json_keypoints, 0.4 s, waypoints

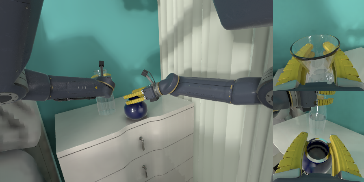R 620 301 105, 38 87 -31, 92 -40 -1, 66. L 728 471 198, 95 31 0, 31 -95 0, 29. Camera -109 201 359, 95 9 -29, 6 -99 -10
{"right": {"points": [574.3, 196.5, 142.1, 580.4, 318.5, 105.6, 659.1, 284.1, 104.9]}, "left": {"points": [614.2, 433.2, 198.0, 735.8, 447.2, 197.7, 720.6, 493.8, 197.9]}}

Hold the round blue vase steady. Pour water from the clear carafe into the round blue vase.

{"right": {"points": [573.9, 196.9, 143.7, 584.7, 316.6, 106.3, 654.4, 286.2, 106.4]}, "left": {"points": [613.0, 433.8, 198.1, 730.1, 461.6, 197.8, 723.9, 480.6, 197.9]}}
